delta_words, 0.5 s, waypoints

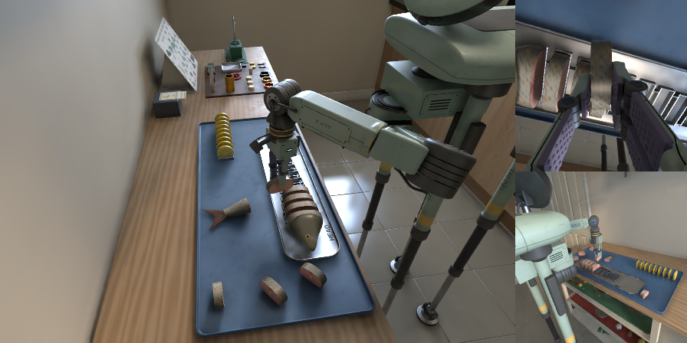R 49 585 693, -1 100 -1, -39 0 92, 19. Base. Camera 700, -2 63 78, 100 2 0

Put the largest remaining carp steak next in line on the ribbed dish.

R right 46 down 33 away 56 cw 15 close 5 B500500500
